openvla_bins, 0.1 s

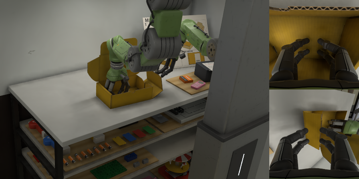R 114 -88 1781, -57 82 3, -61 -39 -69, 31, tips 18 -23 146, 18 23 147, -18 24 147, -18 -23 147. L -82 26 1722, -2 86 50, -85 25 -47, 21, tips 19 16 144, 18 -20 146, -18 -21 147, -18 17 145. Base. Camera 826, 8 -89 -45

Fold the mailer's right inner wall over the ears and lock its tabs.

129 130 130 124 126 132 61 128 128 128 128 128 128 128 128 128 128 128 128 128 128 128 128 128 128 51 128 128 128 128 128 128 128 128 128 128 128 128 128 128 128
